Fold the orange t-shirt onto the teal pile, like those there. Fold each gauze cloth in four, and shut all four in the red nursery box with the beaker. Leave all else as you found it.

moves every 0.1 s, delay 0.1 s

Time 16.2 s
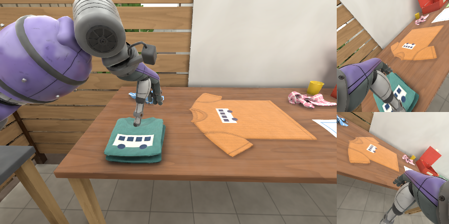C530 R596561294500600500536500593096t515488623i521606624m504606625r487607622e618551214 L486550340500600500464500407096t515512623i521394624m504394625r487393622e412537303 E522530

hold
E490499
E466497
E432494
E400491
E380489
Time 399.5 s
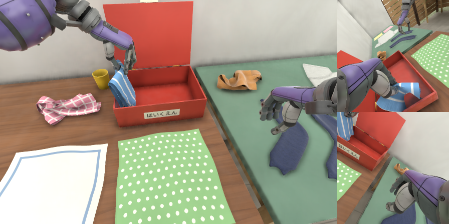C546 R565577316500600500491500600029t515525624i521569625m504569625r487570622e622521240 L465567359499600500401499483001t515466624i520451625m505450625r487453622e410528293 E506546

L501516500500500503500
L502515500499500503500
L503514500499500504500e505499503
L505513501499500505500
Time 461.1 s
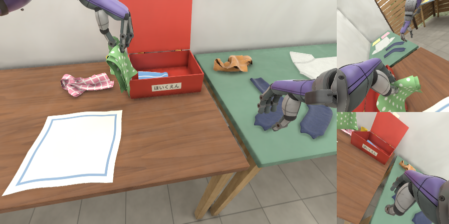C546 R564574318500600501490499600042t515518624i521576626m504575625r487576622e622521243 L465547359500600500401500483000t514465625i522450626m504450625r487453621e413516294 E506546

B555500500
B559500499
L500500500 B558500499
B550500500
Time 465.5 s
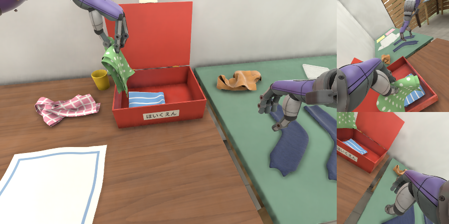C546 R564575318500600500490500600042t515518624i521576626m504575625r487576622e622520242 L461548358500600500401500483000t514465625i522450626m504450625r487453621e411516292 E506546

L480501497
L481501497
L482501497
L485501497
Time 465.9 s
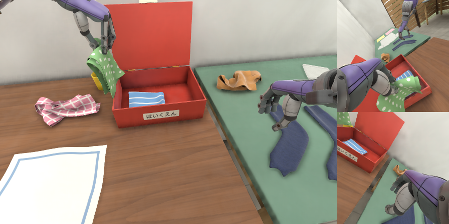C546 R564575318500600500490500600042t515518624i521576626m504575625r487576622e622520241 L453548356500600500401500483000t514465625i522450626m504450625r487453621e407517289 E506546

L486502497
L486505497
L486509498
L487513498e493503495
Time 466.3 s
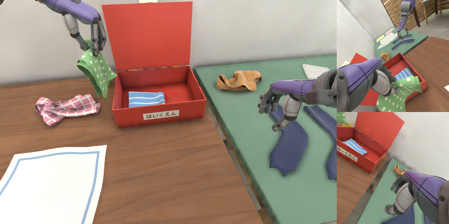C546 R564575318500600500490500600042t515518624i521576626m504575625r487576622e622520242 L446549355500600500401500483000t514465625i522450626m504450625r487453621e403518287 E506546

L490515498e493503495
L493515499
L497516500
L500517500500500501500
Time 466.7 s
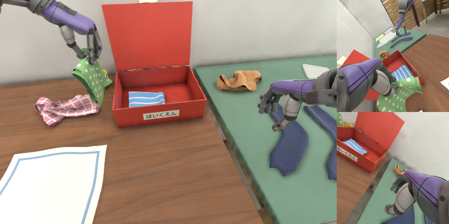C546 R564575318500600500490500600042t515518624i521576626m504575625r487576622e622520242 L443555355500600500401500483000t514465625i522450626m504450625r487453621e401520285 E506546

L501517500500500502500
L502515500500500503500
L503515501499500503500
L505513501499500504500
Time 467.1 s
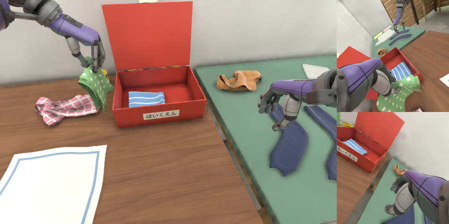C546 R564574318500600500490500600042t515518624i521576626m504575625r487576622e622520241 L443562355497600500402497483000t514465625i522450626m504450625r487453621e400523285 E506546

L506510501500500503500
L509507501500500503500
L512506502500500503500
L515505503499500503500
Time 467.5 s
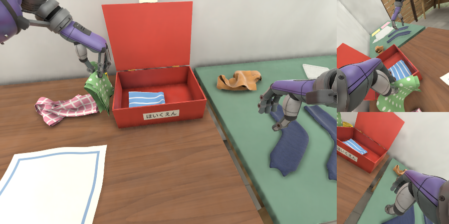C546 R564574318500600500490500600042t515518624i521576626m504575625r487576622e622520242 L446566355492600499402492483000t514465625i522450626m504450625r487453621e402524286 E506546

L516505503499500504500
L517505503500500504500e511494508
L518505503500500503500e511494507
L518504503500500503500e512497508
